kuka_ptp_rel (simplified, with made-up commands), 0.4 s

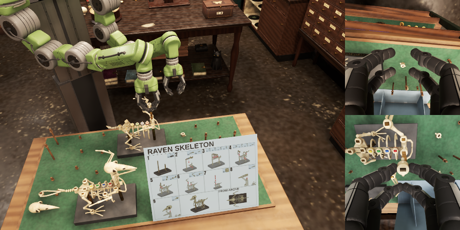R joints -29 41 46 24 124 140 94, 596 83 272, 4 -2 -100, 49 87 0, 13, tips 19 -13 146, 18 16 147, -18 5 145, -18 -5 145. L joints 19 -15 61 76 129 148 -12, 489 300 182, 19 -9 -98, 44 90 0, 24, tips 18 20 147, 18 -20 146, -18 -19 146, -18 19 146. Torso joints 847. Base. Camera 1314 -307 979, -59 42 -69, 61 79 -4

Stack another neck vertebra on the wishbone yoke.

R: PTP_REL {A1 -0.23, A2 -0.31, A3 -1.91, A4 1.40, A5 1.15, A6 -1.57, A7 1.41}
R: GRIP(0.0)
